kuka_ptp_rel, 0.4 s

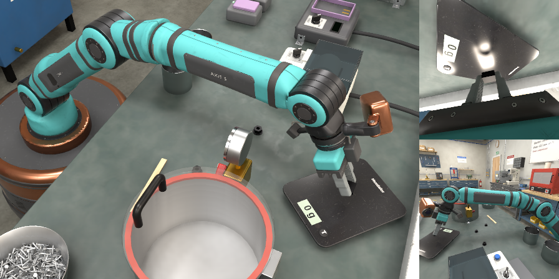R joints -33 42 41 5 69 -11, 951 609 71, 33 32 -89, -70 72 0, 27. Camera 1370 156 818, -63 23 -74, 34 94 0

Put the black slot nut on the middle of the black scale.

PTP_REL {A1 0.00, A2 0.10, A3 -0.03, A4 0.00, A5 -0.06, A6 -0.01}
GRIP(0.0)
